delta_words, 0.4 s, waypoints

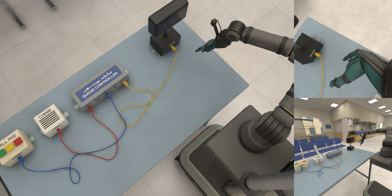R 250 1023 615, -77 62 -14, 52 74 42, 48, tips 13 -2 105, 13 80 106, 6 36 62. Base. Camera 1183, 0 94 35, 100 0 0

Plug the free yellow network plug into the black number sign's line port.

done
